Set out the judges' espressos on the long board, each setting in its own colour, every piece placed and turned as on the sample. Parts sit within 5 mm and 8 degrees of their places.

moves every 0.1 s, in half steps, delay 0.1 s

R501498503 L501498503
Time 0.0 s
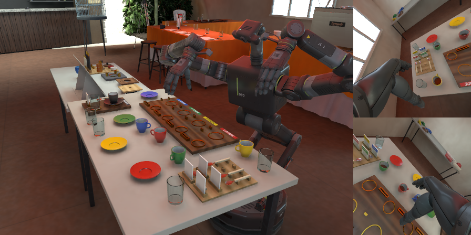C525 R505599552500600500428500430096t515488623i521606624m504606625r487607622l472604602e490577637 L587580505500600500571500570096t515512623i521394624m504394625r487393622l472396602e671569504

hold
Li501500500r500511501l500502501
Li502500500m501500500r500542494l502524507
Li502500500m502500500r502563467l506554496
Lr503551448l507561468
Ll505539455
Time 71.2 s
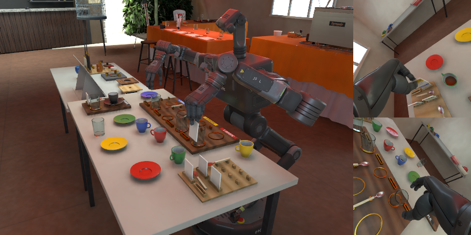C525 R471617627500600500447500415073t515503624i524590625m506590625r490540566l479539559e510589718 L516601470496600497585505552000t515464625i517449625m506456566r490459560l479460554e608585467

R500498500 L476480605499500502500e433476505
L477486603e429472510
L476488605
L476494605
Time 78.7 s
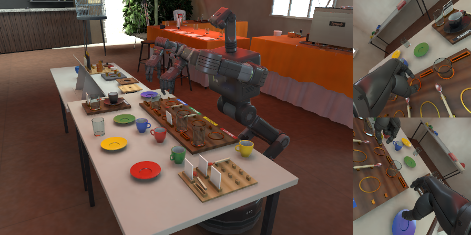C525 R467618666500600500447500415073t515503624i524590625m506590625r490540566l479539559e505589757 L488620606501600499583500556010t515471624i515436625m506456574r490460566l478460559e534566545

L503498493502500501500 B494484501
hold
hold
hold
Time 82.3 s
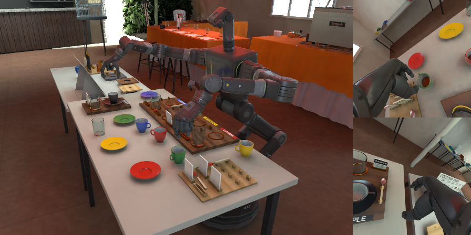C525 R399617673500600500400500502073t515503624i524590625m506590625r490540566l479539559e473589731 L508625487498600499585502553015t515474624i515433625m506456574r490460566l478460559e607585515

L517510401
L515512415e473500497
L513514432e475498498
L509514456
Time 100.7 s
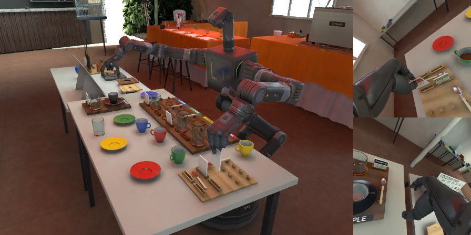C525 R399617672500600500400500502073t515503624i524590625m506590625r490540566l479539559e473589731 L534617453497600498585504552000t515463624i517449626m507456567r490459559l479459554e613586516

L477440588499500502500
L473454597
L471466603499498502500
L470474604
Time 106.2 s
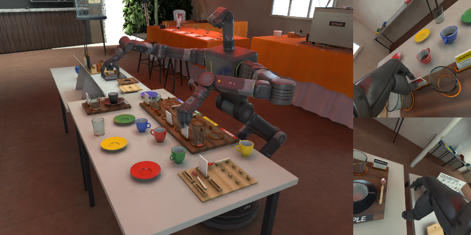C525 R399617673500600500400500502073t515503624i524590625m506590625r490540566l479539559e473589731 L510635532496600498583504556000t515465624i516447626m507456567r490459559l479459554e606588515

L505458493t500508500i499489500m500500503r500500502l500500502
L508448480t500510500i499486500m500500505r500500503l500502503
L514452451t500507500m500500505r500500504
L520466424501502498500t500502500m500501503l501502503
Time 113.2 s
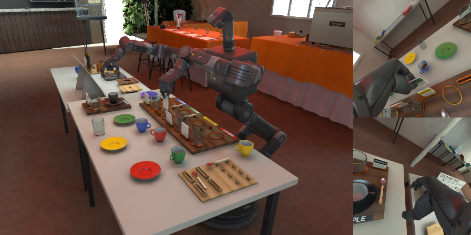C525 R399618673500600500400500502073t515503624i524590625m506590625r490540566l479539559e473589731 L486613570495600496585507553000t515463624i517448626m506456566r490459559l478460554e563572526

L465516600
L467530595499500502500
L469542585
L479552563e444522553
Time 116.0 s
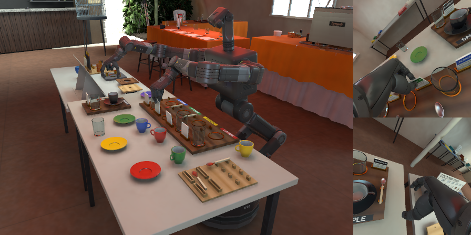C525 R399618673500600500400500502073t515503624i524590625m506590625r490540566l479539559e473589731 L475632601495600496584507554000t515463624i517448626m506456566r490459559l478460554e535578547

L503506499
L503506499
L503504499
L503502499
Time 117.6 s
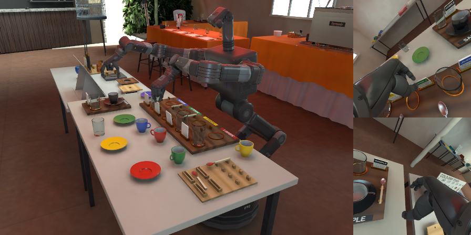C525 R399618673500600500400500502073t515503624i524590625m506590625r490540566l479539559e473589731 L476628599495600495584507554007t515470624i516440626m506456568r490459560l478460555e537576544

L553484414501526498500i500499500r500501503
L557486409501532498500t500499500i500502500m500500502r500500502
L559488410501536498500t500499500m500500502r500500502l500500501
L559490410501540498500l500500501
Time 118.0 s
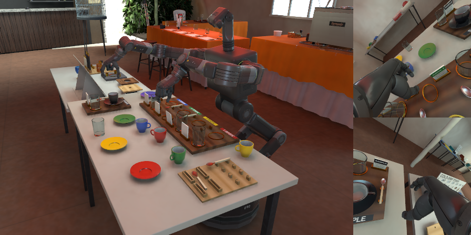C525 R399617673500600500400500502073t515503624i524590625m506590625r490540566l479539559e473589731 L486624582495600497592506540016t515475624i515431625m506457572r490460564l479461558e557575528

L556492411501540498500r500500502e641520448
L557492409501538498500
L557492409500538500500
L557494409501538498500
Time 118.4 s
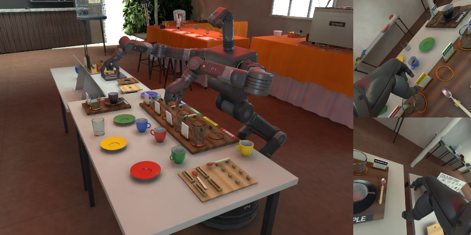C525 R399617673500600500400500502073t515503624i524590625m506590625r490540566l479539559e473589731 L498623563496600499599505512015t515475624i515432625m506457574r490460566l479461559e586580516

L558494407501540498500
L557494409499540497500
L556496411498540499500
L556498413498540499500
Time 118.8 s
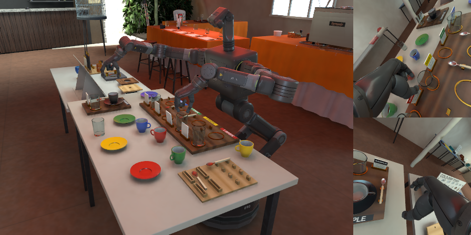C525 R399617673500600500400500502073t515503624i524590625m506590625r490540566l479539559e473589731 L510622544496600500599504484015t515475624i515432625m506457574r490460566l479461559e609586516

L556498411499540497500
L557500409499540497500
L556502411499540497500
L556506413498540499500
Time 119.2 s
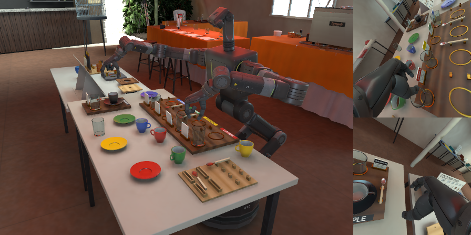C525 R399617673500600500400500502073t515503624i524590625m506590625r490540566l479539559e473589731 L522622525498600501590503457015t515475624i515432625m506457574r490460566l479461559e619589517

L556508413498540499500e494498498
L556512413498540499500e484494496
L553518414496540498500
L552526416497538497500
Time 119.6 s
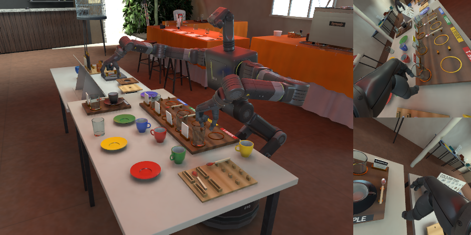C525 R399617672500600500400500502073t515503624i524590625m506590625r490540566l479539559e473589731 L534624506498600501574502433015t515475624i515432625m506457574r490460566l479461559e619589517

L550540421497536497500
L546550430498532499500
L535558447498522499500
L522558468498514499500
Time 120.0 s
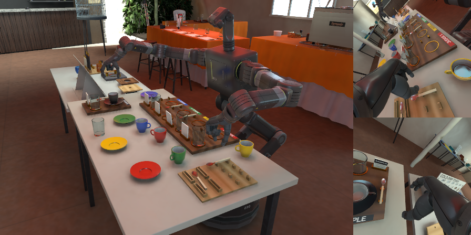C525 R399617672500600500400500502073t515503624i524590625m506590625r490540566l479539559e473589731 L544632489499600501554501416015t515475624i515432625m506457574r490460566l479461559e611590516

L510546487
L503528497
L500512500
L501502503498500499500
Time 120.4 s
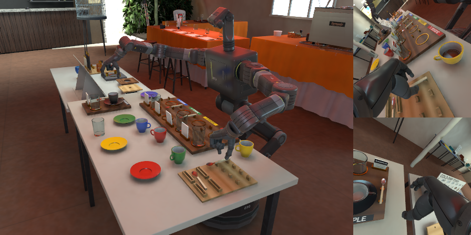C525 R399617672500600500400500502073t515503624i524590625m506590625r490540566l479539559e473589731 L547642484500600501549501413015t515475624i515432625m506457574r490460566l479461559e608592515

hold
hold
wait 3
L498496504
hold
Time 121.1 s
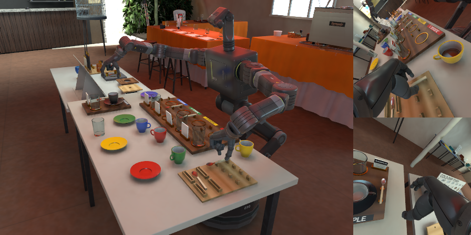C525 R399617672500600500400500502073t515503624i524590625m506590625r490540566l479539559e473589731 L547643484500600500549500413015t515475624i515432625m506457574r490460566l479461559e608593515

hold
hold
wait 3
L501506503t500496500i500504500
L502514501
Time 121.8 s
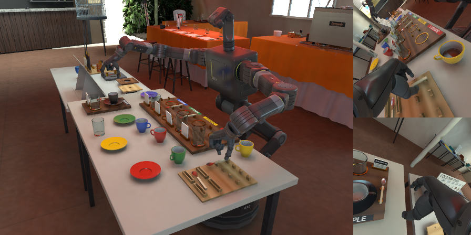C525 R399617672500600500400500502073t515503624i524590625m506590625r490540566l479539559e473589731 L547643484500600500549500413015t515474624i515432625m506457574r490460566l479461559e608592515

L502516501t500496500i500505500
L501514503t499496500i500505500
L501512503i500505500e496496498
L501508503t500497500i501505500
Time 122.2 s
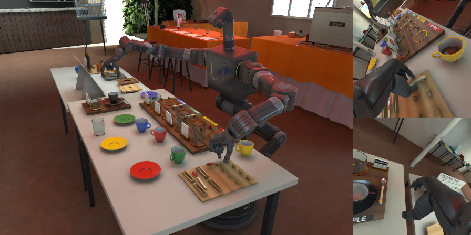C525 R399617672500600500400500502073t515503624i524590625m506590625r490540566l479539559e473589731 L547647484500600500549500413007t515469624i515438625m506457574r490460566l479461559e608594515

Lt500496500i500505500
L501500503t500496500i500505500
Lt500496500i500505500
Lt500496500i501506500
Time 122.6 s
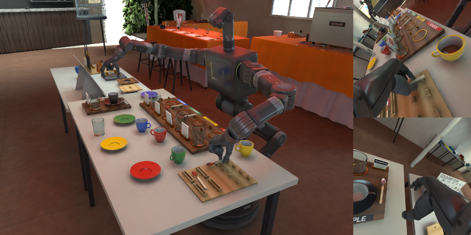C525 R399617672500600500400500502073t515503624i524590625m506590625r490540566l479539559e473589731 L547648484500600500549500413000t515465624i516443626m506457574r490460566l479461559e608593515

Lt500499500i500503499
Lt500495498i501506497m500500498r500499498l500499498
Lt501495498m500500497r500500497l501500497
Lt501490498i501508498m500500497r500500497l501500497
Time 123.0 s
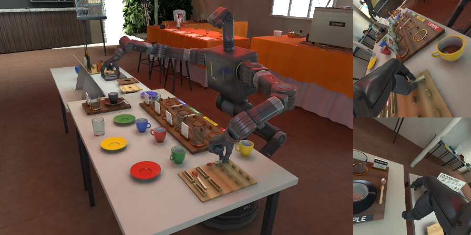C525 R399617672500600500400500502073t515503624i524590625m506590625r490540566l479539559e473589731 L547648484500600500549500413000t515465624i516446626m506457573r490460565l478461558e608593515

Lt501491498m500500497r500500497l501500498
Lm500500497r500500497l500500498
hold
Lm500500497r500499498l500499498
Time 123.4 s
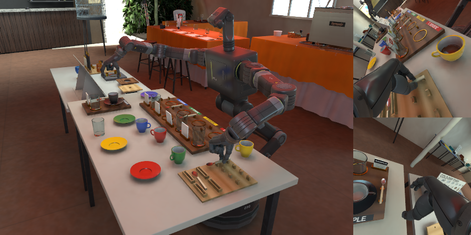C525 R399617672500600500400500502073t515503624i524590625m506590625r490540566l479539559e473589731 L547648484500600500549500413000t515464625i516446626m506457569r490460561l479461555e608593515

hold
L502496501
L502492501m500499499r499499499
L501484503
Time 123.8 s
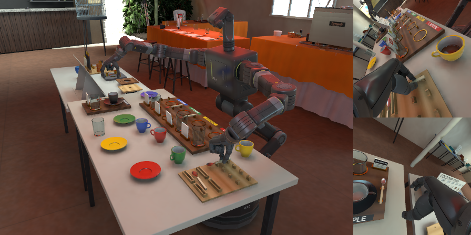C525 R399617672500600500400500502073t515503624i524590625m506590625r490540566l479539559e473589731 L547648484500600500549500413000t515464625i516446626m506457567r490459560l479460554e608593515

L500474504
L499454508
L495436517
L488424540
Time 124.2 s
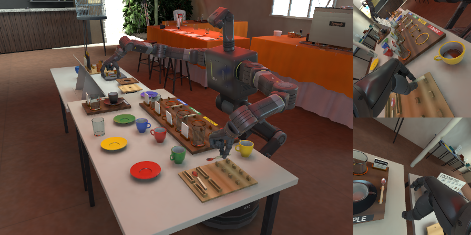C525 R399617672500600500400500502073t515503624i524590625m506590625r490540566l479539559e473589731 L547641485500600500549500413000t515464625i516446626m506456566r490459559l479460554e609592515

L479422561
L474430580
L469444591502500501500
L467458597
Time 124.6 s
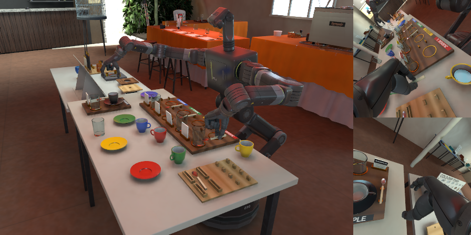C525 R399617672500600500400500502073t515503624i524590625m506590625r490540566l479539559e473589731 L542626499500600500549500413000t515464625i516446626m506456566r490459559l479460554e613589516

L466466598e508490501
L464474602
L464480602501498503500
L464484604
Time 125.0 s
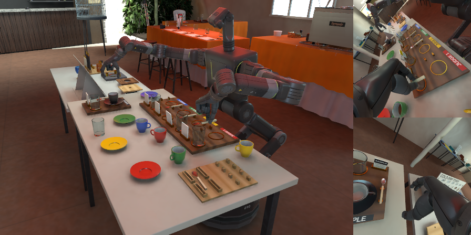C525 R399617672500600500400500502073t515503624i524590625m506590625r490540566l479539559e473589731 L535620517500600500549500413000t515464625i516446626m506456566r490459559l479460554e615587516

L464488604
L463492606504500502500
L464494604e469488496
L464496604
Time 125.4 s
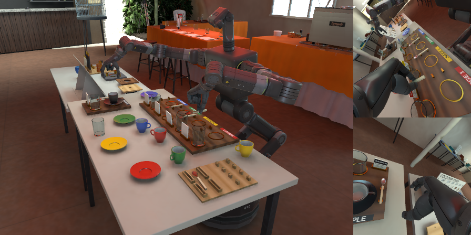C525 R399617673500600500400500502073t515503624i524590625m506590625r490540566l479539559e473589731 L526618542499600501550501413000t515464625i516446626m506456566r490459559l479460554e611587516

L464496604
L464500604
L464500604501500503500e437486500
L464500602e434482503
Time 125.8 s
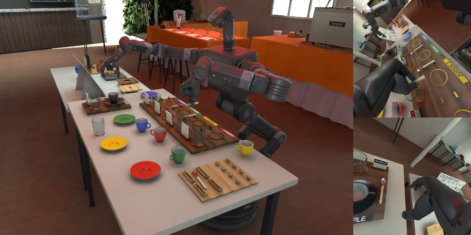C525 R399618673500600500400500502073t515503624i524590625m506590625r490540566l479539559e473589731 L517618564499600501550502413000t515464625i516446626m506456566r490459559l479460554e600584515

L464498602e425478508
L464496602501498503500
L464498602
L464502602
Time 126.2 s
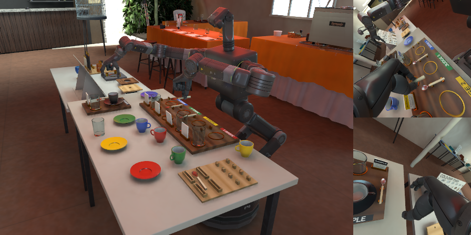C525 R399617673500600500400500502073t515503624i524590625m506590625r490540566l479539559e473589731 L509618586498600501550502414000t515464625i516446626m506456566r490459559l479460554e584580517

L464502602502500501500e411474532
L466504603e410476541
L465504600501500503500e410476550
L465508600e413480555
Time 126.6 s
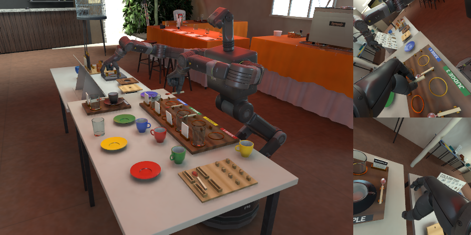C525 R399618673500600500400500502073t515503624i524590625m506590625r490540566l479539559e473589731 L502619605498600502550503414000t515464625i516446626m506456566r490459559l479460554e565575524

L465510600503498503500e416482563
L465512600e421484567
L466516598
L467524597
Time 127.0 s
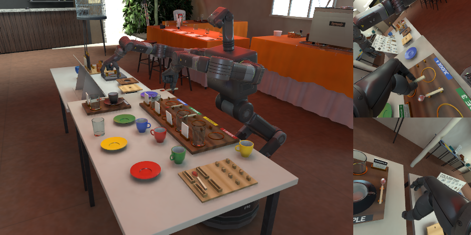C525 R399617673500600500400500502073t515503624i524590625m506590625r490540566l479539559e473589731 L493622630497600503551504414000t515464625i516446626m506456566r490459559l479460554e546570537

L467532595
L468542588501500503500e439510579
L471552581
L479558556
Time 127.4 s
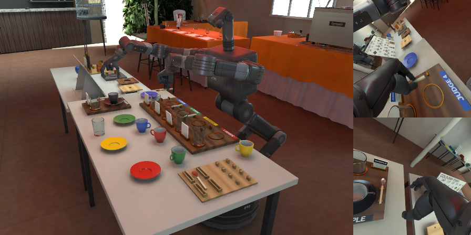C525 R399618673500600500400500502073t515503624i524590625m506590625r490540566l479539559e473589731 L486630650497600503550504414000t515464625i516446626m506456566r490459559l479460554e532571554

L488558534
L497546514
L501528503
L501512498
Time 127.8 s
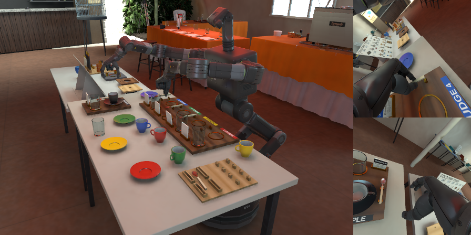C525 R399618673500600500400500502073t515503624i524590625m506590625r490540566l479539559e473589731 L483640657497600503551504414000t515464625i516446626m506456566r490459559l479460554e525577563

hold
hold
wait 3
L503498497
hold
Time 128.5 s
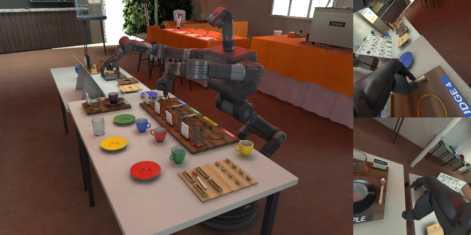C525 R399618673500600500400500502073t515503624i524590625m506590625r490540566l479539559e473589731 L483642657496600503551505414000t515464625i516446626m506456566r490459559l479460554e525578563

L503498497
hold
Lt502491498
hold
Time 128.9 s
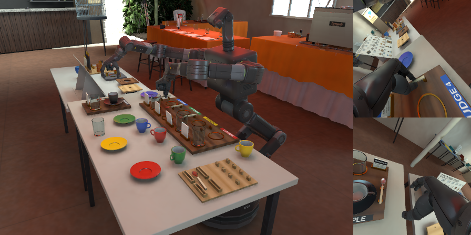C525 R399618673500600500400500502073t515503624i524590625m506590625r490540566l479539559e473589731 L483642656496600503551505414000t515464625i516446626m506456566r490459559l479460554e525578562

hold
hold
hold
L504500502
L503504503
